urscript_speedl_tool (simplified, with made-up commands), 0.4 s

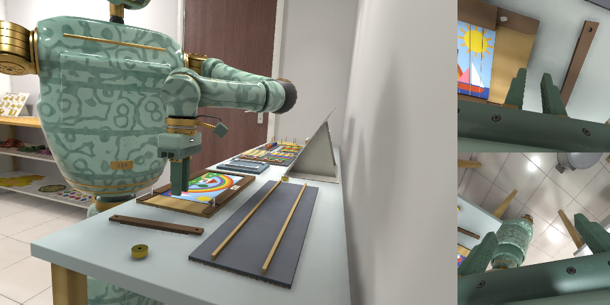R -420 -85 245, 0 100 0, -88 0 -48, 110. L -97 178 574, 0 100 0, -31 -1 -95, 22. Base. Camera 240, 1 16 99, 100 -5 0

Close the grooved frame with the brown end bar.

right: speedl(in_tool([0.000, 0.000, 0.000, 0.00, 0.00, 0.00]), a=5)
right: rq_move(0)
left: speedl(in_tool([0.070, 0.134, 0.003, 0.01, 0.00, -0.14]), a=5)
left: rq_move(204)
set_base([0.000, 0.000, 0.000])
